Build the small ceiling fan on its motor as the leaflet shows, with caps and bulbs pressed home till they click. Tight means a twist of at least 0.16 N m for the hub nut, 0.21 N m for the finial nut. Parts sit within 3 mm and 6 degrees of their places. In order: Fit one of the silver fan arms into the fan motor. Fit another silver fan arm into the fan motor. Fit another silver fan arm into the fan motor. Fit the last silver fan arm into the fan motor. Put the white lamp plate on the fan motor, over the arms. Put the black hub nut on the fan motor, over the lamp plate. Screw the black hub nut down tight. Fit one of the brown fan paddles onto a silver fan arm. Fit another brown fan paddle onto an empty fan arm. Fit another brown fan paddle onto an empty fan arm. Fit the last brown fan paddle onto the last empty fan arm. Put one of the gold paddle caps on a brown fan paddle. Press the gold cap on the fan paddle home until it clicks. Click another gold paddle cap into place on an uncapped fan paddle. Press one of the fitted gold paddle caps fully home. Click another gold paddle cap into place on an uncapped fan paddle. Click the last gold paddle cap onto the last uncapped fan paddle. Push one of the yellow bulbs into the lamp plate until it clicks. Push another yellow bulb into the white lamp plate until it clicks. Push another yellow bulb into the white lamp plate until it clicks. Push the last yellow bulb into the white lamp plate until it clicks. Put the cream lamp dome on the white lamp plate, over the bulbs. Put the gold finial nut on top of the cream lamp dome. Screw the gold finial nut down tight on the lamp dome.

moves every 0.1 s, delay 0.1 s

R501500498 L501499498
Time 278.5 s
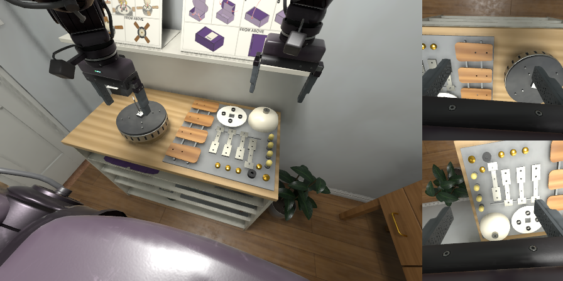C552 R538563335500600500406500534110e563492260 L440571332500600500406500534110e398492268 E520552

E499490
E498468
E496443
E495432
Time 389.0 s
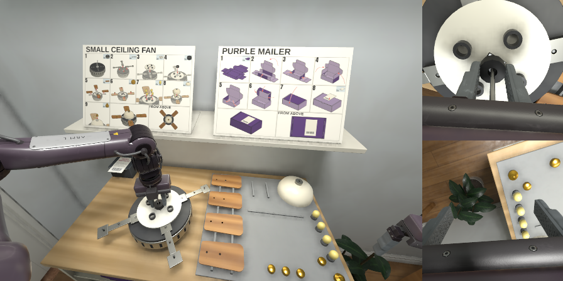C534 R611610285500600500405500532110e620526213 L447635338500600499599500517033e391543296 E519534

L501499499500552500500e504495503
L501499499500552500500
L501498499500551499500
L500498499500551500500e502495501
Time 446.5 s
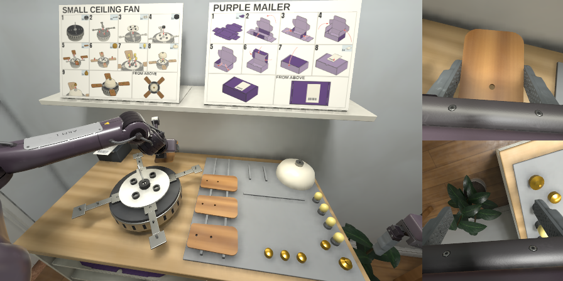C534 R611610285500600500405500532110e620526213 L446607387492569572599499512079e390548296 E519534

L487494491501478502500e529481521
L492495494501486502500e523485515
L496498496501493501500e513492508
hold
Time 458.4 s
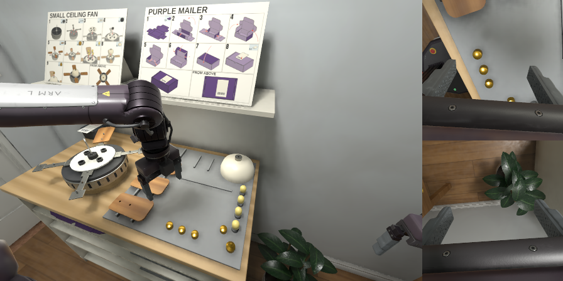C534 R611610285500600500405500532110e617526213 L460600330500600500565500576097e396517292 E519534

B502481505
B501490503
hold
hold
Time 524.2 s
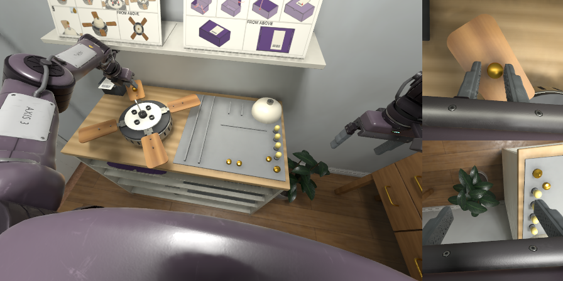C557 R601600306500600500402500518110e620516236 L397631414509592539598500479030e412549311 E510557

Le516515503
L499499496500500500500
L499500496
hold
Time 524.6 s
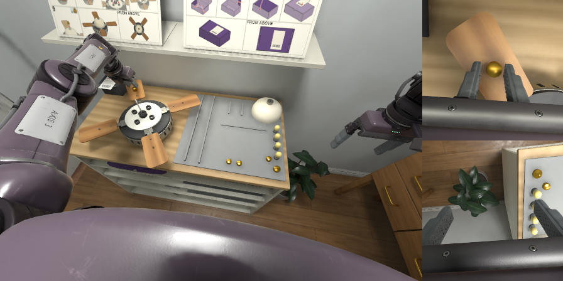C557 R601600307500600500402500518110e620516236 L398631414508593535598500478030e419553314 E510557

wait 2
L500500497500500500470
hold
L500499497
hold
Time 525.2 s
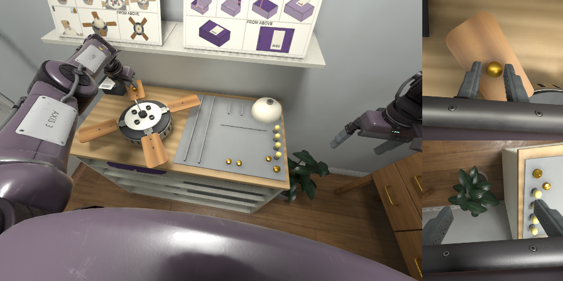C557 R601600307500600500402500518110e620516236 L398631414508593535598500478030e419554314 E510557

hold
hold
hold
hold
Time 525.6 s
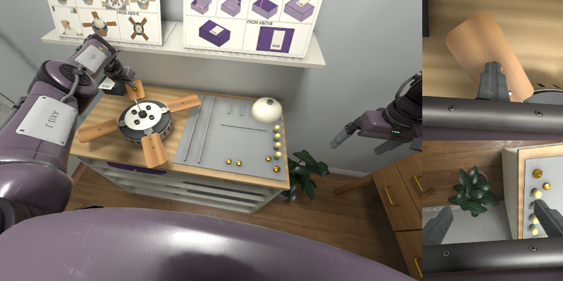C557 R601600307500600500402500518110e620516236 L398631414508593535598500478000e419554314 E510557

hold
hold
L501499496498500500500e513516502
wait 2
L502498499500500500500
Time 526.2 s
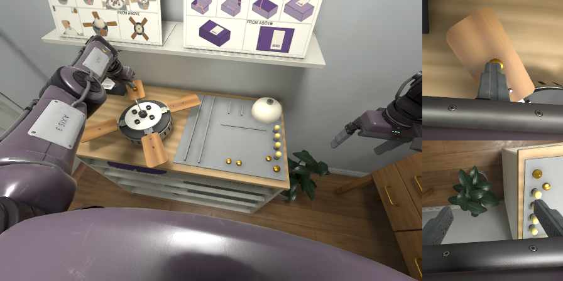C557 R601600307500600500402500518110e620516237 L397631414507594533598500479000e422558315 E510557

hold
L503498500
hold
L503498500
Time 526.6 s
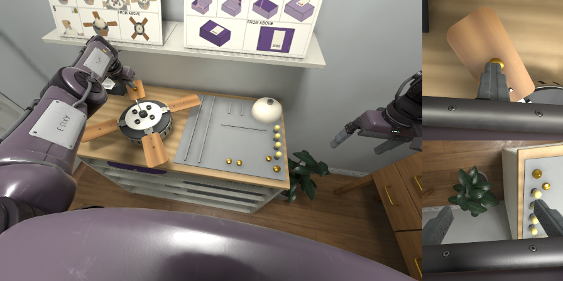C557 R601600307500600500402500518110e620516237 L397631414507594533598500479000e423558315 E510557

hold
L503500500
L504503500
L504505499
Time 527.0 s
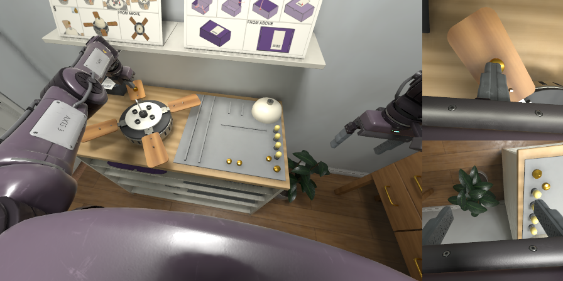C557 R601600307500600500402500518110e620516237 L397631414507594533598500479000e423558315 E510557

L504506498e498498500
L503505498e497497500
hold
hold
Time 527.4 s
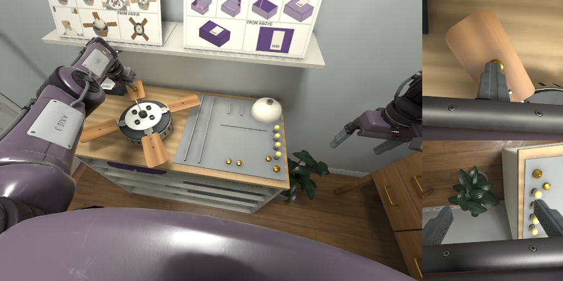C557 R601601307500600500402500518110e620516237 L397632414507594534598500479000e421557315 E510557

hold
hold
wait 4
L502499498
L502493498
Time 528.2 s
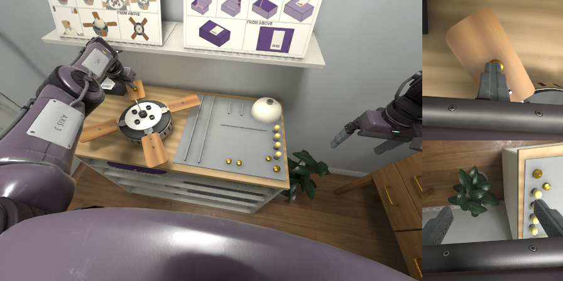C557 R601600307500600500402500518110e620516237 L398632414507594533598500479000e421557315 E510557

L501485500
L501479501
L500478503
hold
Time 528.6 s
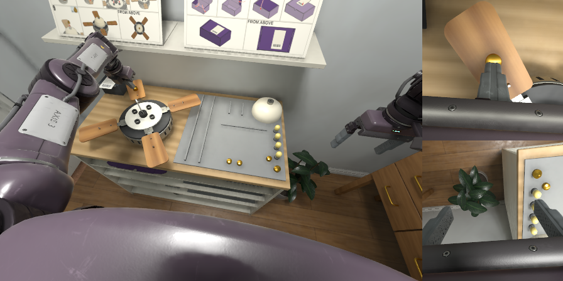C557 R601600307500600500402500518110e621516237 L398630412508595531598499479000e421553315 E510557

hold
hold
L500486501506499498500
L501485497510499497500
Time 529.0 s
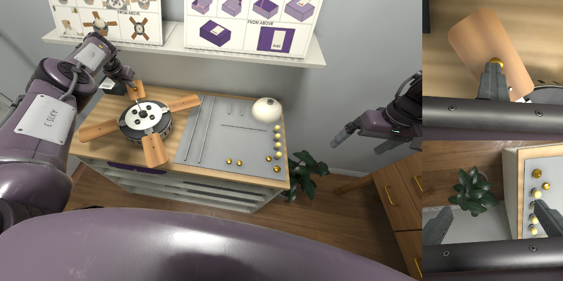C557 R601600307500600500402500518110e620516236 L398630413507593535598500479000e420553314 E510557

L500482491511500497500
L500480490514501496500e456495473
L500480493517500496500e459504473
L500480497517500496500e468509475
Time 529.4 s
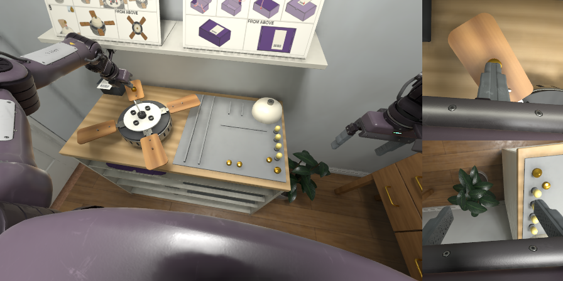C558 R601600305500600500402500517110e621516233 L398628410510587548598500479000e400545303 E510557

L504496499501500500510 B500500500
L504497502503500500505
R501501500
hold
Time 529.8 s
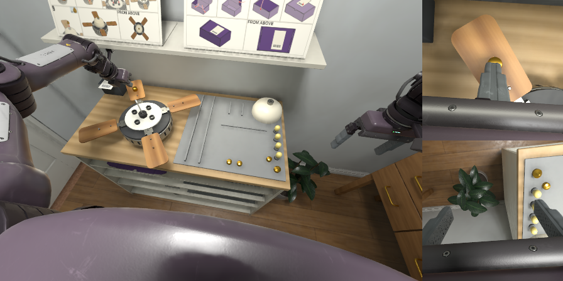C557 R601600306500600500402500518110e621516235 L397628411511586549598499479000e398546303 E510557

hold
L501500495500500502500
L500503493501501502500
L498507491
